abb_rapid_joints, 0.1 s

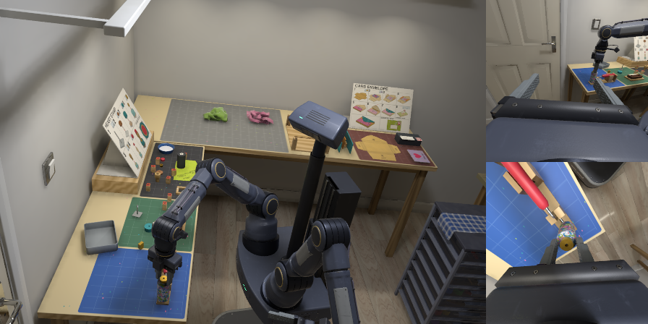R joints -28 58 21 60 -33 81 7, 501 110 112, 0 0 -100, -71 70 0, 37. L joints 94 4 3 106 67 109 42, 254 474 257, 88 -47 -7, -48 -88 -4, 110. Torso joints 416. Base. Camera 637 1182 1285, -27 -81 -53, -96 24 12
T_ROB_R: MoveAbsJ [-28.4,57.6,21.3,59.9,-33.1,81.1,7.2], vmax, fine, tool0;
T_ROB_R: g_MoveTo 37.1;
T_ROB_L: MoveAbsJ [93.6,4.3,3.2,105.9,67.3,108.7,42.4], vmax, fine, tool0;
T_ROB_L: g_MoveTo 110.0;
Set_torso [416.4];
Set_base [0.0,0.0,0.0];

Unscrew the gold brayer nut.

T_ROB_R: MoveAbsJ [-31.0,56.9,15.8,59.8,-28.6,80.0,31.5], vmax, fine, tool0;
